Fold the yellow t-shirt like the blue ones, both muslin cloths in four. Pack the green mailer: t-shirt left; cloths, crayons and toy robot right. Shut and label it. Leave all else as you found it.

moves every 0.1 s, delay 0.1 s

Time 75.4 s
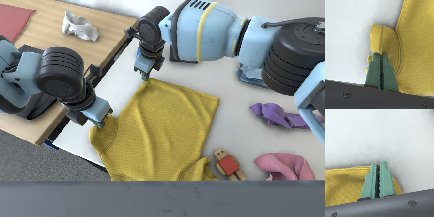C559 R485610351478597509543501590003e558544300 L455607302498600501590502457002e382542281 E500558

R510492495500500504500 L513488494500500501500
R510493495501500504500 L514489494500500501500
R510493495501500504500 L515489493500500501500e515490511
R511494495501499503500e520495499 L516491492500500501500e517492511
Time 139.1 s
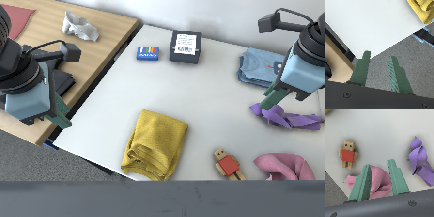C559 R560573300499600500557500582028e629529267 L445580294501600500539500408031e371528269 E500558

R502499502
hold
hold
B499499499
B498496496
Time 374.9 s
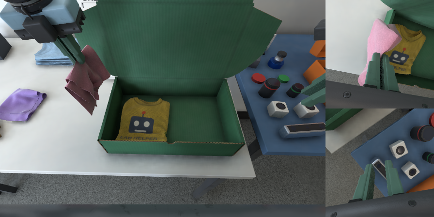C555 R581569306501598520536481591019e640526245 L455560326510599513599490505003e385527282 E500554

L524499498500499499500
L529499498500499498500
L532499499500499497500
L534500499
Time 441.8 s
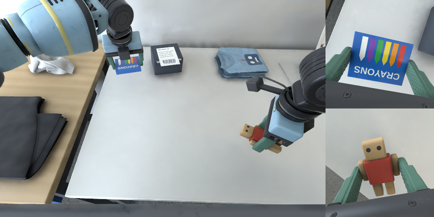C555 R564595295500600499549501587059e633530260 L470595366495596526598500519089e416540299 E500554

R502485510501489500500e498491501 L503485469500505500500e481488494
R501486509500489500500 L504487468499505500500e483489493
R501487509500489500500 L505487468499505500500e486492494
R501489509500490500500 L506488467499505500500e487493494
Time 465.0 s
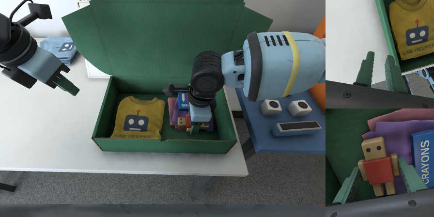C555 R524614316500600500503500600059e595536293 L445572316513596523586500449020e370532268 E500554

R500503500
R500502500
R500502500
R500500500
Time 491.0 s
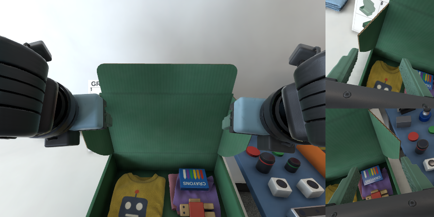C532 R543551316512568572599501483069e614512267 L462551318493568573599499511070e389519275 E500531

R499486500501499500500e500513512 L500486500e503512510
R500479500e499509512 L500479500501500500500e504508510
R500473500501500500500e497503510 L500473500e505501507
R500471499e495500508 L499472499e506498505
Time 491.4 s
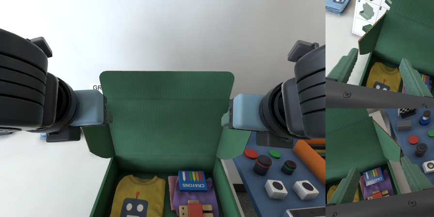C532 R543550318511568573599501484069e614524274 L463550320493568573599499510070e390529281 E500531

R500474499e496497505 L499475499e506495503
R500477500e496494503 L500478500501499500500e505493501
R500478500501500500500e496493502 L501478500e505492500
R500480500e496494501 L500479500e505493499
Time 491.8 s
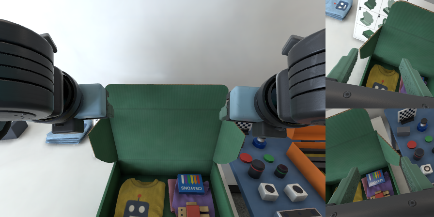C532 R543549322511567573599501484069e612532280 L463549325493567574599499511070e393537286 E500531

R500484500e496497500 L499484500e504496498
R500487501e495501500 L500488501e505500498
R500492502499500499500e494505499 L500493502499500500500e506504496
R500501502e494513501 L500501502e506512499
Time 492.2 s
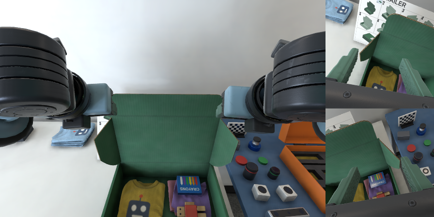C532 R543552327511567573599501484069e611540285 L463552330493567574599499511070e394545291 E500531

R500503502499500500500e496511502 L500503502499500500500e504510501
R500504501
L500496499
hold
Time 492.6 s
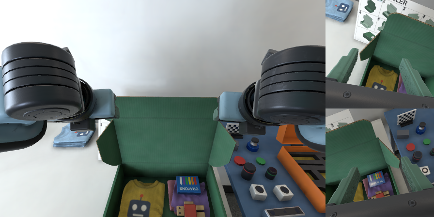C532 R543556330512569572599500484069e609546287 L462556332493569572599499511070e396551292 E500531

hold
R497497501500497500500e502495498 L497500501500503500500
R495496503500494499497e503490497 L494501502501506500500e484496490
R493494504499492499500e505487496 L491502503501508500500e476492484
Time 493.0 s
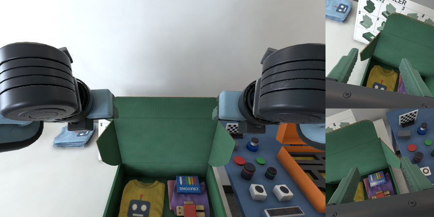C532 R542555330509569572599500487069e609546287 L462556332495569573600499508070e395551292 E500531

R491494504499491499500e505486495 L489503503501510500497e473494481
R489492505499488498500 L488503503501513500500e472500478
R488493506498486498495 L487505504500514500500
R487491507498486498500 L486505505500515500500
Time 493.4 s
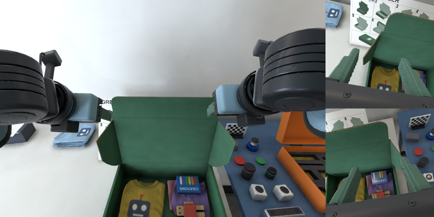C532 R538552332500570571600497503061e611540285 L457557334507568573600499492067e384549284 E500531

R487491508498486498500 L487504506501515500500
R487493507498485498500 L487505506501515500500
R488494507499485498495 L488505506501515500496
R488494508499485498500 L489506505501515500500
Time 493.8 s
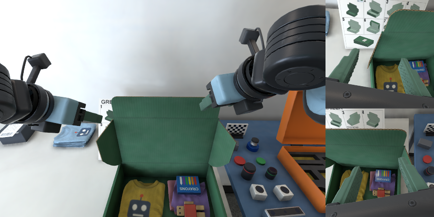C532 R533549335487573568597495525056e610540286 L451560336523567570595499469067e373553273 E500531

R487495508498486498497 L490506505501515500497
R487495508498486498500 L491505506500515500500
R487496508498485498500 L492505506500514500500
R488497508499485498500 L494506506501514500500
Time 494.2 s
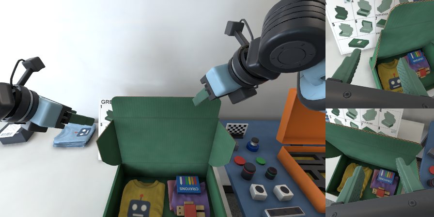C532 R527547339473575560587493548053e608540287 L447562339540567563585500447062e366556264 E500531

R488499508499486498497e494498503 L495506506501515500500
R488499508498486498500 L496506506501515500500
R488499508498486498500 L497506507501515500497
R488501508498485498500 L497507507501515500497
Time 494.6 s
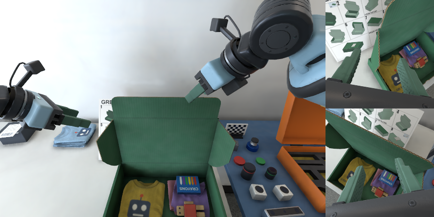C532 R522547343464578552576492564050e606540289 L445565342552566555572501431062e365557262 E500531

R488500509499485498500 L498506507501515500500
R488500509499486498500 L498506507501515500500
R489500508498486497500 L499506507501515500500
R489501509498486497500 L498507508501515500500
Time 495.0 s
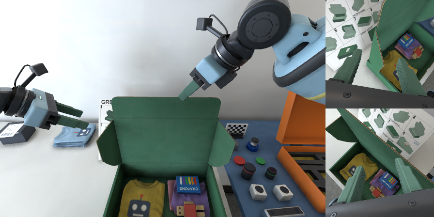C532 R516547347456581539557492581050e599541292 L444568345564565541552501415059e367561264 E500531

R488501510499486498500 L498507508500515500500
R488501510499486498500 L499507508500514500500
R489501509498486498500 L499507508501514500500
R490502509498485498500 L498508508501515500500e512502515
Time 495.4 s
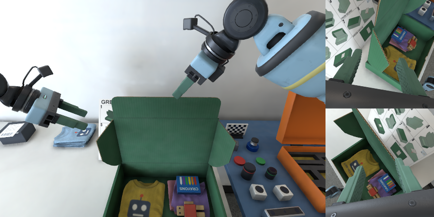C532 R511548351451583527538493592050e591541296 L444571349572564526532502405059e371563270 E500531

R490503510499485498500 L498508509501515500500e513500517
R489503511499486498500 L499507510501514501500
R490503510498487497500 L500507509501514501500
R491502509499489498500 L500506508501512500500
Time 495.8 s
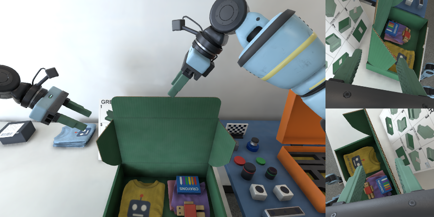C532 R507548355450585513517495598050e581539298 L443574352576564510510503401059e378563277 E500531

R492503507499490498500 L500506507500510500500
R494503506499492498500 L500504505500508500500
R496502504500494499500 L500503504501506500500
hold
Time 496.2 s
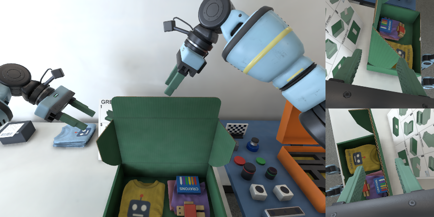C532 R504550357450587505504496600050e573537300 L443576355577564501497504400059e383563282 E500531

R500500501
hold
hold
hold
hold
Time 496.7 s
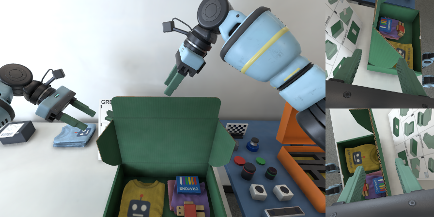C532 R504550358450586505503496600050e573537300 L443576355577564501497504400059e383563282 E500531

hold
R500500501
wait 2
R500500500500500500496
R500502500
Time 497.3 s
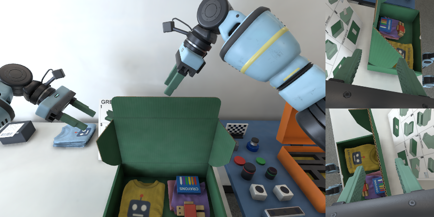C532 R504550358450586505503496600050e573537300 L443576355577564501497504400059e383563282 E500531

R500505500500500500494
R500508500
R500510500499500500492
R500512500
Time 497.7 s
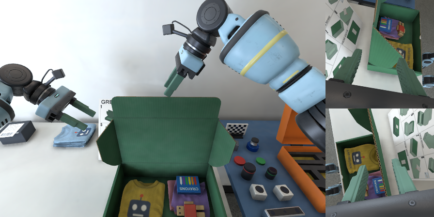C532 R504552358450586505503496600041e574539300 L443576355577564501497504400059e383564282 E500531

R500513500500500500491
R500514501500500500500
R500514501500500500492e504505500
R500515500
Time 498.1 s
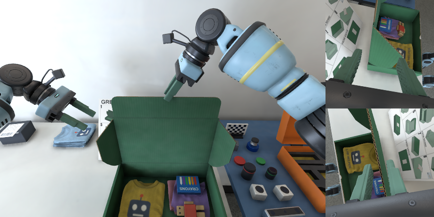C532 R504558358450586505503496600017e575543300 L443576355577564501497504400059e383563282 E500531

R500513500500500500494
R500513501
R500510501
R500508500
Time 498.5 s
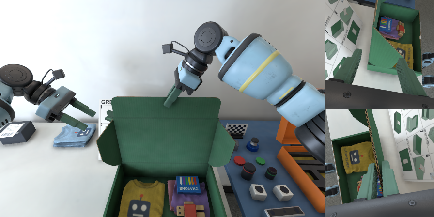C532 R504564359450587505503496600010e576545300 L443577355577564501497504400059e383564282 E500531

R500506500
hold
R500501500500500500503
R500500500500500500503
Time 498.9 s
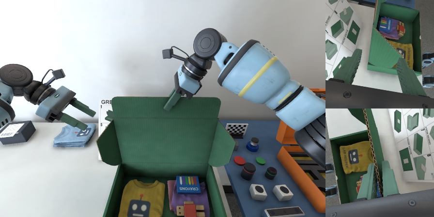C532 R504566359450587505503496600010e577547300 L443576355577564501497504400059e383564282 E500531

R500500500500500500495
hold
hold
R500500499502500500500
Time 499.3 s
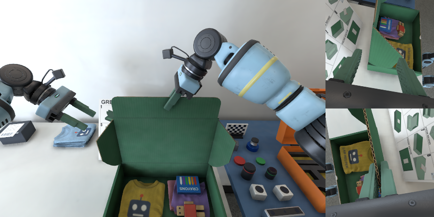C532 R504566359450587505503496600006e577547300 L443576355577564501497504400059e383564282 E500531

R500500499504500500500
R500501499506499500500
R500501499508499500500
R500501499511500500500
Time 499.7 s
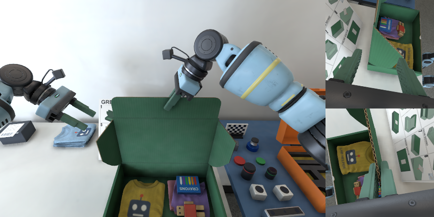C532 R504566358450586509503491600006e579548300 L443576355577564501497504400059e383564282 E500531

R500501499512500500500
R500502499512500500500
R500502500513500500500
R500503500513500500500
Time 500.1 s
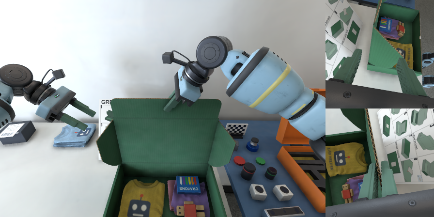C532 R504566358450584524503474597008e585550298 L443576355577564501497504400059e383564282 E500531

R500504500513500500500e515504495
R500505500513500500500
R500505501513501500500
R500506501514501500500
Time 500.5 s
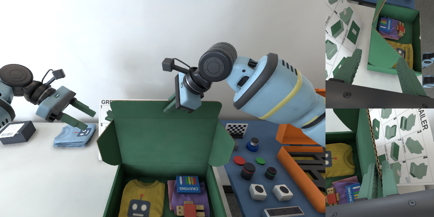C532 R504567358451577540502455589009e592553296 L443577355577564501497504400059e383564283 E500531

R500507502514500500500
R500508502513500500500
R500508502513501500500
R500509502513501500500
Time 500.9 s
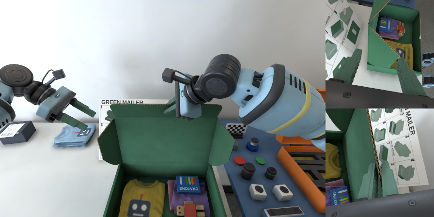C532 R504568358451568555502438578008e597556294 L443577355577564501497504400059e383564283 E500531

R500509503513500500500
R499509503513500500500
R499509502513500500500
R500509502513500500500
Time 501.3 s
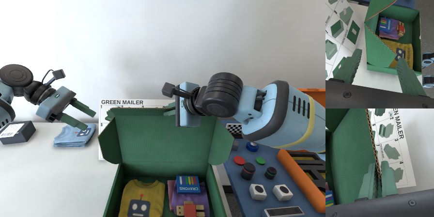C532 R504569358452558566502425567007e599559293 L443577355577564501497504400059e383564283 E500531

R500509503513500500500
R500508503513501500500e504512496
R500508503513501499500
R499509503513500499500
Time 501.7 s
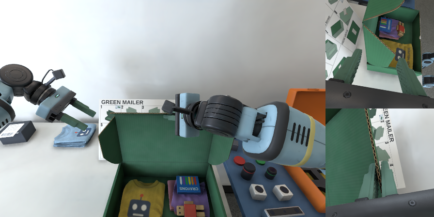C532 R504571358452542577502413549007e602566290 L443577355577564501497504400059e383564283 E500531

R499509503513500500500
R499509503513500500500
R500508503512500500500
R500508504511500500500
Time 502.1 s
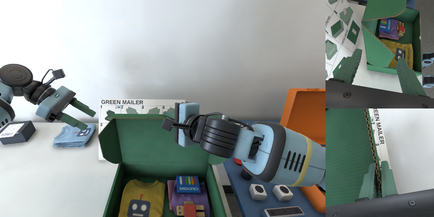C532 R504573359452527584501405531007e602573288 L443576355577564501497504400059e383564283 E500531

R500507504509501500500
R500507503507501500500
R500505503506500500500
R500504503
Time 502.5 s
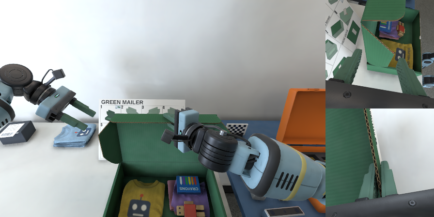C532 R504575360452517586501402520007e602578287 L443576355577564501497504400059e383564283 E500531

hold
hold
R500504501502501500500
R500505500505501500500
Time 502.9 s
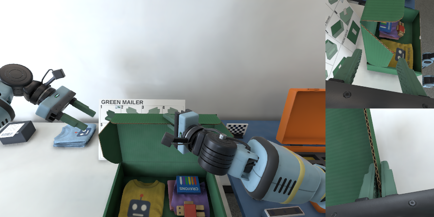C532 R504575360452515587501401517007e602579286 L443576355577564501497504400059e383564283 E500531

R500506500507500500500
R500506500509500500500
R500506499511501500500
R500506499512501500500
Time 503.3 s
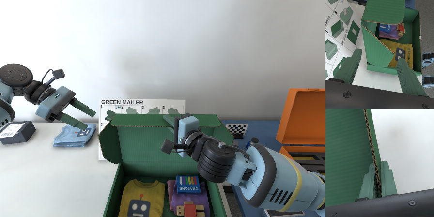C532 R504577359453504588500400505007e602586283 L443576355577564501497504400059e383564283 E500531

R500506500513500500500e497518491
R500507500513500500500
R500507500513501500500
R500507500513501500500
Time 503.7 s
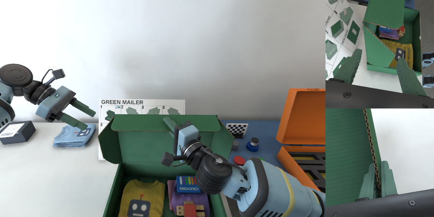C532 R504578358453490587500401488007e601591280 L443576355577564501497504400059e383564283 E500531

R500507501513500500500
R500507501513500499500
R500507501513500499500
R500507501512501500500e492515492
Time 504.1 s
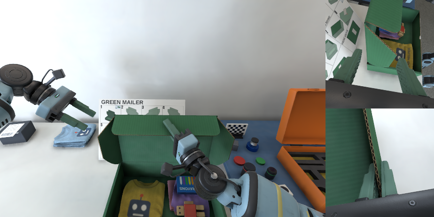C532 R504579358453473584499405468007e598600275 L443576355577564501497504400059e383564283 E500531

R500507501510501500500
R500507502509500500500
R500507502507500499500
R500507502504500499500
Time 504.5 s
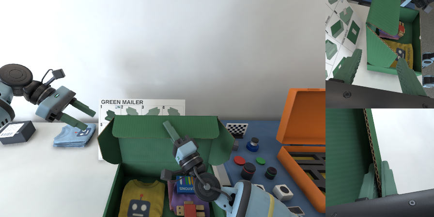C532 R504580358453457577499413451007e594605273 L443576355577564501497504400059e383564283 E500531

R500506502502500500500
hold
hold
R500505500496501499505
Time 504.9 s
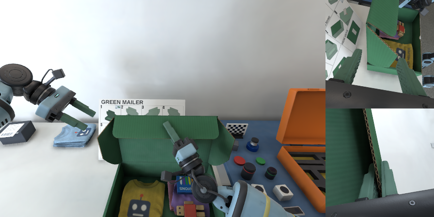C532 R504580358453454575499415447007e594605273 L443576355577564501497504400059e383564283 E500531

R500505499494501499500
R500504498492500500500
R500502497491500500500
R500501495489500500500
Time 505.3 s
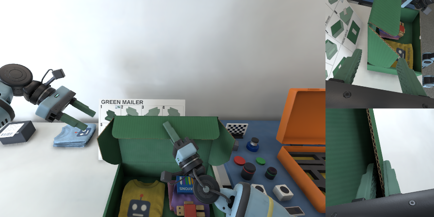C532 R504581357453460578498411454013e595606272 L443576355577564501497504400059e383564282 E500531

R500501494487500500500
R500500494486500500500
R500500494486500500503
R500500494486500500500
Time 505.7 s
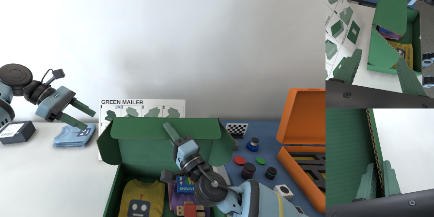C532 R504580354453474584499405470013e598603273 L443576355577564501497504400059e383564282 E500531

R500499493487500500509
R501498492487500500500
R501497492487500500507
R502495492487500500500
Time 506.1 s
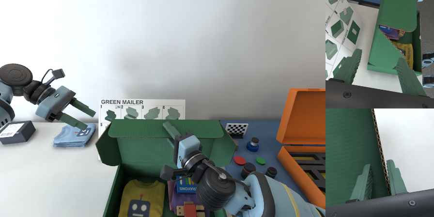C532 R504579350453493588500400492031e602594277 L443576355577564501497504400059e383563282 E500531

R503494491487500500507
R504494490487500500500
R504493489486500500507
R505489485487499500500
